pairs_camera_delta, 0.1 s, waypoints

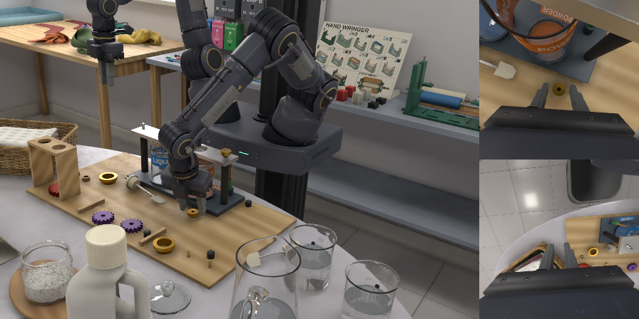R -399 -237 1505, -4 91 41, 81 27 -52, 19. L -117 119 1243, 8 73 68, 93 18 -31, 42. Base. Camera 1385, 5 -91 -41

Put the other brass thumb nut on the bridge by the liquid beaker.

R: position x=+1 y=-1 z=+0 rotation rx=-0.4 ry=+0.0 rz=+0.0 | L: position x=+0 y=+9 z=+4 rotation rx=-0.1 ry=+0.0 rz=+0.0 | base forward=+0 left=+0 turn_left=+0.0
